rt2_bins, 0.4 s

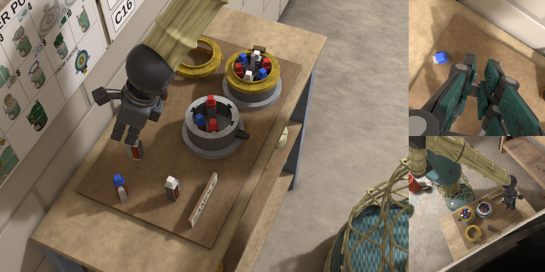R 795 95 174, 36 -3 -93, -4 -100 1, 13. Camera 489 718 1105, 13 -56 -82, -99 -15 -5

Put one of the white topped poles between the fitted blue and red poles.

0 83 73 148 126 129 103 237
